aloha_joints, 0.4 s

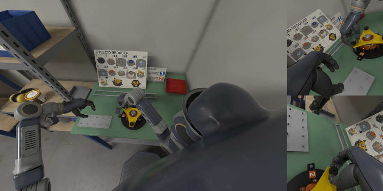R joints 2 5 -11 116 4 -84 -3, 442 -131 75, 0 0 -100, 97 23 0, 16, tips 15 32 124, 24 63 125, 6 63 125, -9 40 63, -21 39 57. L joints 29 42 -43 82 71 -87 -40, 495 64 130, -13 -22 -97, -36 92 -16, 36, tips 15 -21 124, 24 -72 125, 6 -73 125, -10 -41 66, -22 -38 59. Torso joints 631. Base. Head -36 53. Camera 94 -43 644, 49 -35 -80, -58 -81 0
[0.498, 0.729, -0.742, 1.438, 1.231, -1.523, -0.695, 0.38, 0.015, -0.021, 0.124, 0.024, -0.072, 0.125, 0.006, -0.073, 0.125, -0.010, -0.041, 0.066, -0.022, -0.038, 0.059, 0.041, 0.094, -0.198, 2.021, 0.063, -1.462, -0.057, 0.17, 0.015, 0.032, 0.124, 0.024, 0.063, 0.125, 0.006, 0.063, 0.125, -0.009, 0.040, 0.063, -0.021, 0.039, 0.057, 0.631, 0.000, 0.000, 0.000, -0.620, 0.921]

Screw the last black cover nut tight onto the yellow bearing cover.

[0.497, 0.729, -0.743, 1.439, 1.231, -1.523, -0.694, 0.37, 0.016, -0.021, 0.125, 0.024, -0.072, 0.125, 0.006, -0.073, 0.125, -0.010, -0.041, 0.066, -0.021, -0.038, 0.059, -0.137, 0.153, -0.299, 1.964, -0.424, -1.639, 0.716, 0.00, 0.019, 0.062, 0.111, 0.021, 0.047, 0.120, 0.006, 0.047, 0.118, -0.009, 0.040, 0.059, -0.021, 0.039, 0.053, 0.631, 0.000, 0.000, 0.000, -0.620, 0.921]
